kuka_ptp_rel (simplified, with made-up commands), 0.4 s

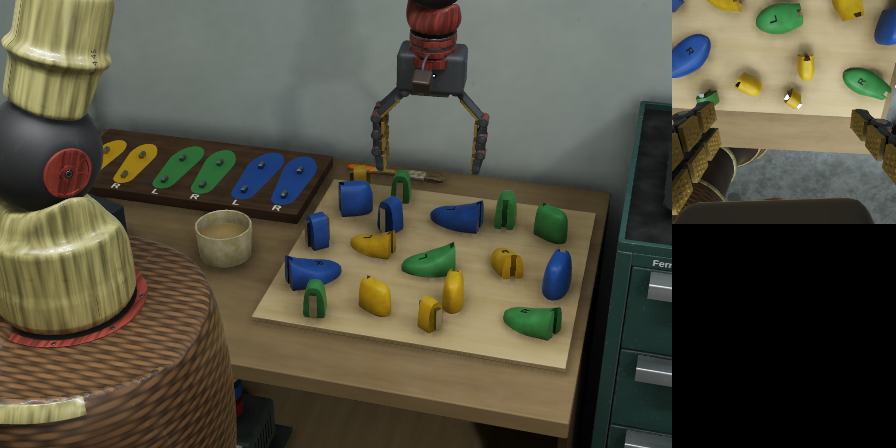R joints 35 19 27 92 0 42 -40, 499 -327 1040, -1 1 -100, 8 -100 -1, 120. Torso joints 332. Base. Camera -885 -600 1822, 81 24 -53, 27 -96 -2

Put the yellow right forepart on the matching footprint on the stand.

PTP_REL {A1 1.03, A2 13.29, A3 -5.03, A4 -15.78, A5 0.60, A6 7.30, A7 -10.55}
GRIP(63.3)
